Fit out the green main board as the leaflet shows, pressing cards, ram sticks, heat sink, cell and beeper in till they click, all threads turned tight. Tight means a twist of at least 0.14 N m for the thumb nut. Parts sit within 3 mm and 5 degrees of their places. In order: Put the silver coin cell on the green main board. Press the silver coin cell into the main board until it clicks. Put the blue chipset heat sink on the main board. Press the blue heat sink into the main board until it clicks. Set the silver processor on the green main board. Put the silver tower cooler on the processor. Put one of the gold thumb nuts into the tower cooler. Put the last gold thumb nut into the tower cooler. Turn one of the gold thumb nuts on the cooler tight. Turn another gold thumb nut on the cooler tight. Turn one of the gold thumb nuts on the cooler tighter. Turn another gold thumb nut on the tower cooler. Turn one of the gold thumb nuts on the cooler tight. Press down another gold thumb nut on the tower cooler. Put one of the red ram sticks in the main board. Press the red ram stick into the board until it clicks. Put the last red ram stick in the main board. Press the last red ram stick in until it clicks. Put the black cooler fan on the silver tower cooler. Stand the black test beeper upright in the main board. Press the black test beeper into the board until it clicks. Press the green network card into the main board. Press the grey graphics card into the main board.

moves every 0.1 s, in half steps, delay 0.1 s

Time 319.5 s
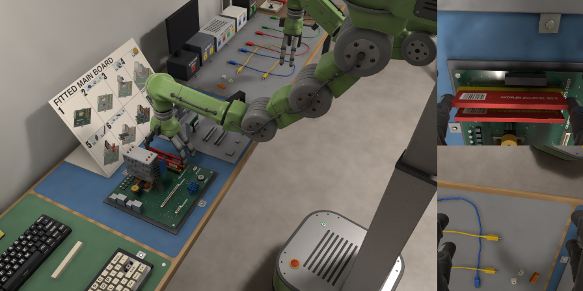C545 R566698575500600500466500406126t518426647i518574647m482574647r482426647e617661523 L453728473499600498588500453126t518583641i518417641m482427646r482573646e526674446

Lm500505501r500494502
Lm500503501r500496501
Lm500502501r500497501
Lm500500501r500499500
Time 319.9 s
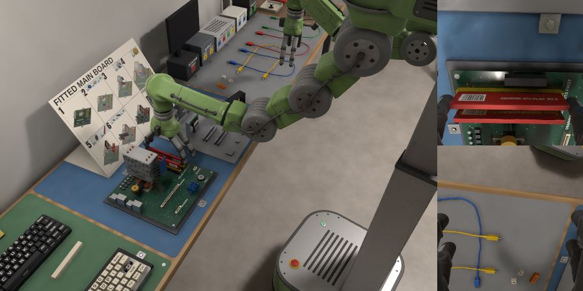C545 R566698575500600500466500406126t518426647i518574647m482574647r482426647e617661523 L454729473499600498588500453126t518583641i518417641m482426645r482574645e526674446

Lm500499500r500501500
Lm500498499r500503499
Lm500497498r500504498
Lm500496498r500506497
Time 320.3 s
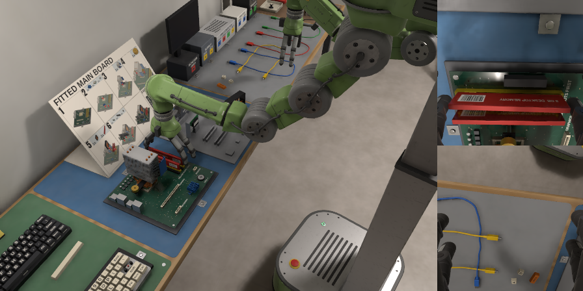C545 R566698575500600500466500406126t518426647i518574647m482574647r482426647e617661523 L454729473499600498588500452126t518583641i518417641m482423644r482576645e526675446

Lm500495497r500506497
Lm500495498r500505498
L500492500
L500480500
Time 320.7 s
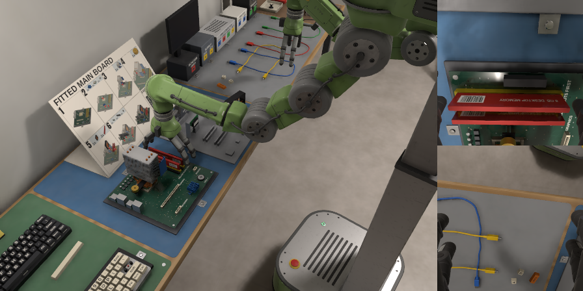C545 R566698575500600500466500406126t518426647i518574647m482574647r482426647e617661523 L454729473499600498588500452126t518583641i518417641m482417642r482582642e526674446

L503470499503500499500
L503468499
L501474498503498499500
hold
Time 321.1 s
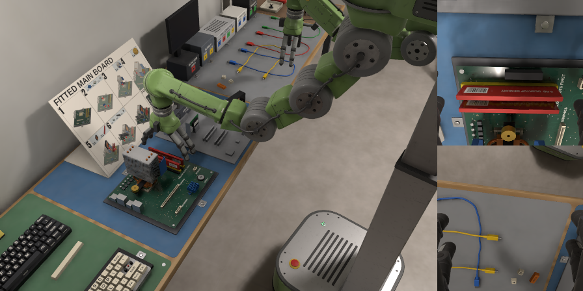C545 R566698575500600500466500406126t518426647i518574647m482574647r482426647e617661523 L454723473500600500588500453126t518583641i518417641m482417641r482583642e525674446

L501496498500500500500
hold
Lt500493504i500505503m500506504r500494503
Lt500488505i500510505m500512505r500489505
Lt500488505i500511505m500513505r500488505
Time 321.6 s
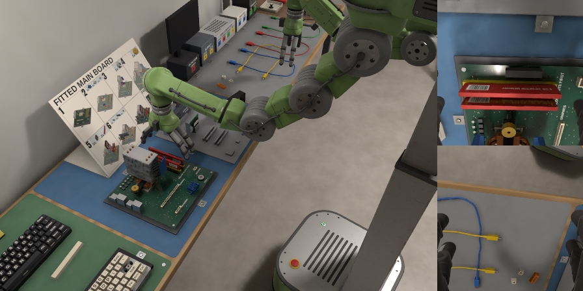C545 R566698575500600500466500406126t518426647i518574647m482574647r482426647e617661523 L453723473500600500588500453126t518580643i518419642m482419643r482580643e525673446

Li500510503m500512502r500490503
Li500508501m500507501r500493501
Lt500498500i500506500m500505500r500495500
Lt500496500i500505500m500505500r500495500
